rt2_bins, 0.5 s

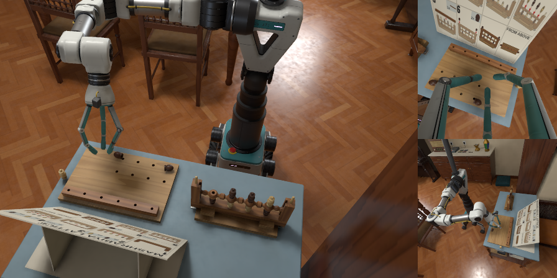R 599 -446 954, 48 5 -87, -14 -98 -14, 32, tips 0 -22 199, 20 11 200, -19 11 200. Base. Camera 1143 -52 1758, -63 -8 -77, -18 98 5

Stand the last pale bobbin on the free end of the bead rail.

0 129 47 89 149 106 100 209 128 128 128 128 128 128 128 128 128 128 128 128
